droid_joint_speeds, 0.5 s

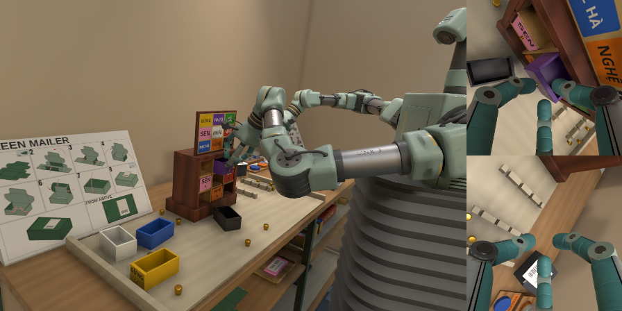R joints 117 79 -117 110 109 -57 55, 523 -386 237, 55 31 -77, 83 -25 49, 24, tips 0 -20 146, 17 10 147, -17 10 146. L joints 69 5 -55 93 87 -126 -92, 597 -49 217, 48 -19 -86, 79 -32 52, 22, tips 0 19 146, 17 -10 147, -17 -9 147. Torso joints 374. Base. Camera 388 837 456, 22 -95 -24, -97 -24 9

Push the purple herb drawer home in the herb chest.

[0.00, 0.00, 0.00, -0.01, 0.00, 0.00, -0.01, 0.83, 0.000, 0.000, 0.000, 0.000, 0.000, 0.000, 0.000, 0.000, 0.000, -0.51, 0.25, -0.14, 0.61, -1.25, 0.72, -0.23, 0.84, 0.000, 0.000, 0.000, 0.000, 0.000, 0.000, 0.000, 0.000, 0.000, 0.000, 0.000, 0.000, 0.000]
